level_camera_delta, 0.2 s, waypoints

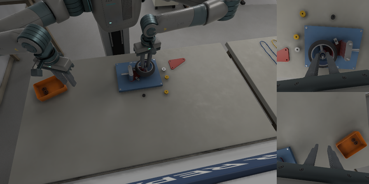R -315 579 353, 0 100 0, -97 0 24, 36. L 56 652 525, 0 100 0, -93 0 -38, 26. Base. Camera 1508, 2 88 47, 100 -2 0

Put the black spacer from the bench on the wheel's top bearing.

R516504500500500500500 L500486500500500500500 B500500500
